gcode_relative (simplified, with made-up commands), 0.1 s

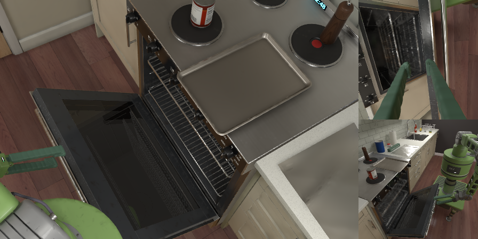R 489 -57 150, 10 -79 -61, -8 60 -79, 48. Camera -156 -156 1498, 40 -24 -88, -41 -91 6

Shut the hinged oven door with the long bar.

G91 G1 X1.9 Y16.9 Z-15.0
